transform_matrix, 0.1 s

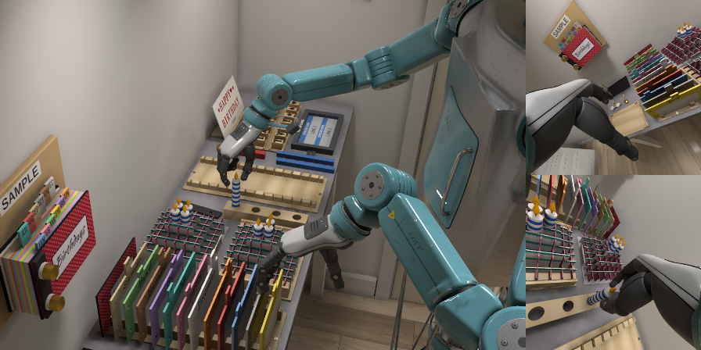R 509 -275 106, 0 0 -100, 86 51 0, 16, tips 15 26 124, 15 70 125, 7 44 74. L 390 230 267, 0 0 -100, -100 0 0, 96, tips 15 12 123, 21 -106 124, 4 -106 125. Base. Camera 480 1007 1016, -2 -82 -57, -100 0 3
right matrix: -0.513 0.858 0.001 0.509 0.858 0.513 -0.004 -0.275 -0.004 -0.001 -1.000 0.106; gripper: 0.016; thumb: 0.015 0.026 0.124; index: 0.015 0.070 0.125; middle: 0.007 0.044 0.074
left matrix: 0.000 -1.000 0.000 0.390 -1.000 0.000 0.000 0.230 0.000 0.000 -1.000 0.267; gripper: 0.096; thumb: 0.015 0.012 0.123; index: 0.021 -0.106 0.124; middle: 0.004 -0.106 0.125
base: 0.000 0.000 0.000

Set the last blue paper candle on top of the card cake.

right matrix: -0.513 0.859 0.001 0.509 0.859 0.513 -0.004 -0.275 -0.004 -0.001 -1.000 0.105; gripper: 0.009; thumb: 0.015 0.031 0.124; index: 0.015 0.066 0.125; middle: 0.007 0.043 0.074
